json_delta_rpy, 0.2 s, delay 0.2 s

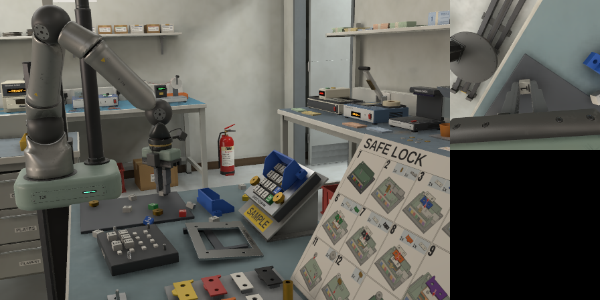R 314 322 29, 0 0 -100, 78 62 0, 17. Base. Camera 1634 119 428, -94 28 -21, 29 96 -3

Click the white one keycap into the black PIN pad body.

{"arm": {"position": {"x": 29.0, "y": -8.3, "z": 19.3}, "rotation": {"roll": 0.0, "pitch": -0.1, "yaw": -11.6}, "grip": 0.07}}
